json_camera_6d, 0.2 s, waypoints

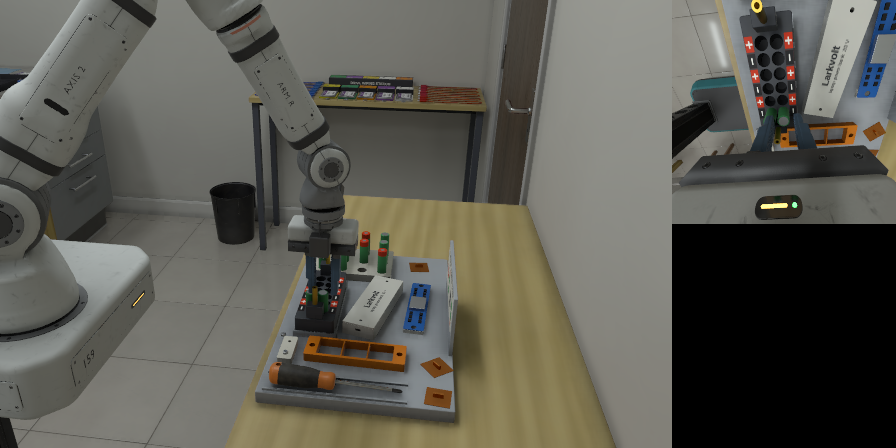R -22 106 1033, -1 91 42, 99 7 -13, 28. Base. Camera 1440, 0 -91 -42
{"arm": {"position": [-0.022, 0.106, 1.033], "rotation": [0.150, -0.413, 0.898, 0.989, 0.070, -0.132], "gripper": 0.028}, "base": [0.000, 0.000, 0.000]}

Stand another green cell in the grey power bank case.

{"arm": {"position": [-0.021, 0.096, 1.032], "rotation": [0.150, -0.413, 0.898, 0.989, 0.070, -0.133], "gripper": 0.028}, "base": [0.000, 0.000, 0.000]}
